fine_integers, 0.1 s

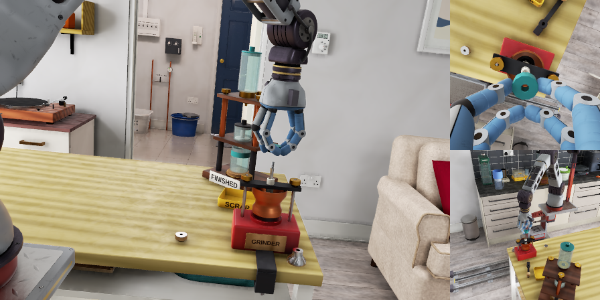R 630 -453 234, 1 -1 -100, 34 -94 1, 24, tips 18 -20 146, 18 21 146, -18 6 142, -18 -7 142. Base. Camera -230 -342 454, 96 0 -26, 3 -100 10
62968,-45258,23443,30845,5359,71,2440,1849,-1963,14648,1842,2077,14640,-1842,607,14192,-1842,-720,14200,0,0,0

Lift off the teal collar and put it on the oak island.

64146,-44287,24844,30912,4955,68,978,1849,-715,14220,1842,260,14025,-1842,317,14075,-1842,-512,14078,-1,7,4
